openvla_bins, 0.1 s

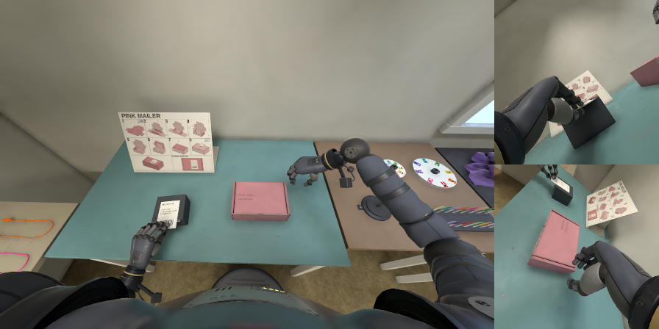R 204 70 636, 0 62 79, -96 -22 17, 30, tips 15 25 124, 21 69 125, 4 69 125, -12 70 122, -27 72 109. L -305 236 614, 21 -38 90, -11 90 41, 2, tips 15 -36 125, 21 -53 126, 4 -53 126, -12 -55 122, -28 -55 109. Base. Head 2 52. Camera 1509, 0 -62 -79

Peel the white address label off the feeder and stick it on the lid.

128 128 128 128 128 128 80 128 128 128 128 128 128 128 128 128 128 128 128 128 128 128 128 128 128 128 128 128 0 128 128 128 128 130 127 128 127 128 128 130 128 128 130 128 128 128 128 128 128
